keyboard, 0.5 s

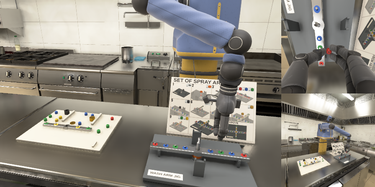R 322 438 689, -1 100 1, 29 -1 96, 8, tips 0 -17 176, 15 12 178, -15 14 177. Base. Camera 565, 0 36 93, 100 0 0

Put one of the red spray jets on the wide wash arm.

> d68 f15 s49 q4 x3
